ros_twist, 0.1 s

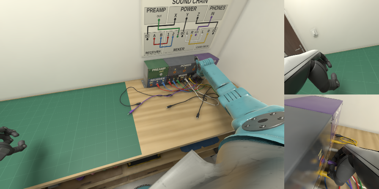R 481 -726 15, 55 6 -84, -40 -86 -32, 0, tips 15 41 104, 18 60 108, 7 45 62. L 524 242 120, 38 -28 -88, -90 -32 -29, 12, tips 17 -28 107, 17 -66 108, 6 -44 74. Base. Head -33 45. Camera 148 -44 509, 59 -39 -71, -55 -84 0

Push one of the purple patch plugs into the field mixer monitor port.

right_twist: {linear: {x: 0.012, y: -0.008, z: 0.000}, angular: {x: 0.00, y: 0.00, z: 0.00}}
right_gripper: {position: 0.000}
right_thumb: {thumb_x: 0.000, thumb_y: 0.000, thumb_z: 0.000}
right_index: {index_x: 0.000, index_y: 0.000, index_z: 0.000}
right_middle: {middle_x: 0.000, middle_y: 0.000, middle_z: 0.000}
left_twist: {linear: {x: 0.000, y: 0.000, z: 0.000}, angular: {x: 0.00, y: 0.00, z: 0.00}}
left_gripper: {position: 0.012}
left_thumb: {thumb_x: 0.000, thumb_y: 0.000, thumb_z: 0.000}
left_index: {index_x: 0.000, index_y: 0.000, index_z: 0.000}
left_middle: {middle_x: 0.000, middle_y: 0.000, middle_z: 0.000}
cmd_vel: {linear: {x: -0.003, y: 0.001}, angular: {z: -0.01}}
head: {pan: 0.00, tilt: 0.00}
